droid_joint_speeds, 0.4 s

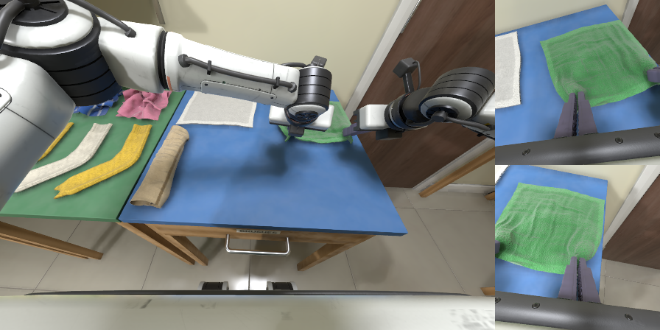R joints 77 70 -75 119 -121 70 53, 543 -309 840, 61 1 -79, 1 -100 -1, 4. L joints 105 -5 -106 83 66 -65 85, 554 -141 844, 61 -18 -77, -25 -97 2, 5. Torso joints 218. Base. Head 0 52. Camera 145 0 1180, 62 0 -78, 0 -100 0

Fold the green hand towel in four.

[0.07, 0.21, 0.10, 0.12, 0.42, 0.22, -0.18, 1.00, 0.02, -0.08, 0.19, 0.02, 0.27, -0.20, -0.04, 0.95, 0.000, 0.000, 0.000, 0.000, 0.00, 0.00]
